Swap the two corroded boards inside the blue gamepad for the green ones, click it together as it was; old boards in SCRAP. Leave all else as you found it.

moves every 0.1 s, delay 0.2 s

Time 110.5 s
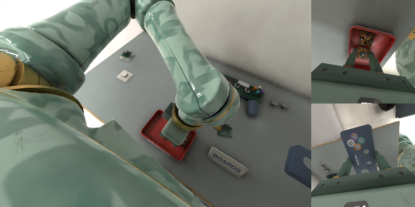C559 R589578253499600501439500420065e623525188 L514600286485598510442500418036e490534343 E542558

L499499500501500499510
L500500500501500499506
L500500499500500500500
hold
L499497500
L499486501
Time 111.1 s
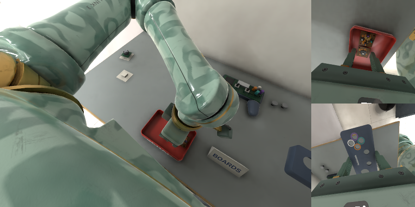C559 R589578253499600501439500420065e623525188 L514601286486598511442501418042e490534343 E542558

L499476504e492482502
L498478518500499499500e475487509
L496486535499498499500e457497515
L494493548499498499500e445505517
L493497553499498498503
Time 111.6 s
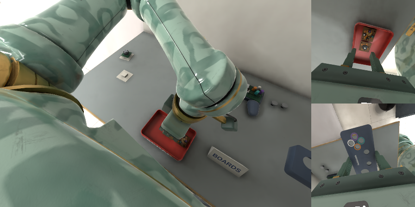C559 R589578253499600501439500420065e623525188 L514593291486599510443501418042e480529347 E542558

L492499554499497498500
L490500554500497498500
L486499553500497498500
L481499552500497498503
L475499549499496497503
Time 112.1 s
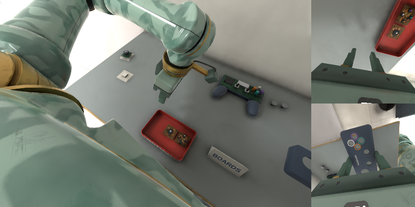C559 R589579253499600501439500420065e623525188 L509592319489599507447500415042e451534350 E542558

L472499547499496497500
L469500545499496497500
L467500543499496497500
L465499542499496497500
L465498543500496498500
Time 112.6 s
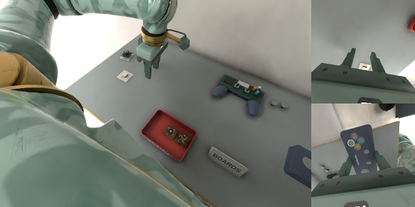C559 R589578253499600501439500420065e623525188 L495592343493600504453500412045e425538344 E542558

L466499543500496498500
L466499542499495497500
L467499540499496497500
L470500537499496498500
L479507527500497499500
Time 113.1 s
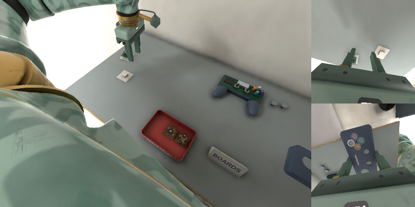C559 R589579253499600501439500420065e623525188 L477591365498600501460500408045e411539336 E542558

L488512516
L496509506
L499503501
hold
hold
